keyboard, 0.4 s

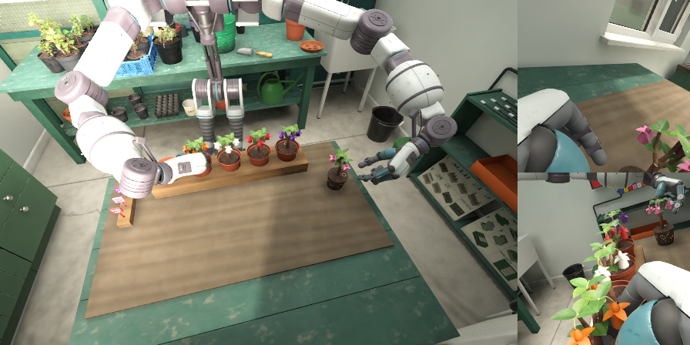R -224 609 580, -6 65 76, 100 1 8, 0, tips 22 44 153, 24 72 155, 9 56 78. L 356 624 530, -72 65 24, 31 -1 95, 21, tips 21 -29 154, 22 -87 155, 9 -54 93. Base. Camera 733, -1 76 64, 100 1 0

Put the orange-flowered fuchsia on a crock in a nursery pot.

R> z6 thumb -1 -6 0 index -1 6 0 middle 0 -1 3 L> x1
